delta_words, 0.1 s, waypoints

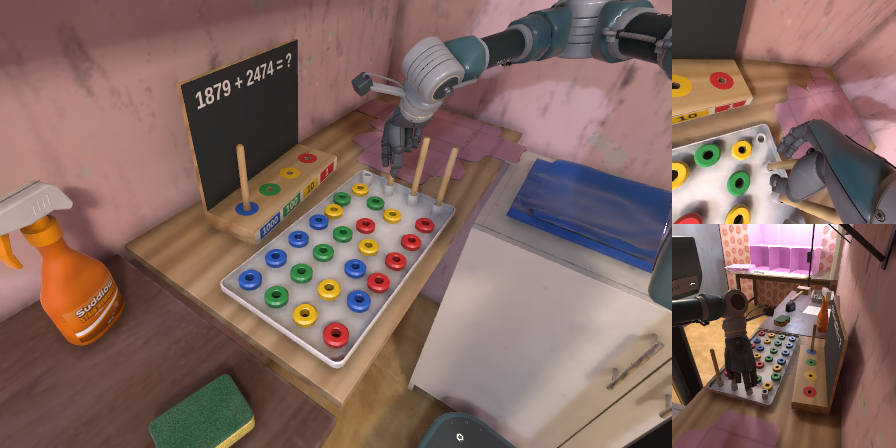R 136 385 635, 1 99 -16, -4 16 99, 31, tips 15 23 124, 23 70 125, 6 70 125, -10 40 66, -21 39 59. Camera 457, 4 65 76, 100 -6 0

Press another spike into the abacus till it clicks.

R right 0 tipaway 0 close 9t500504500i500495500m500496500r500500500l500500500
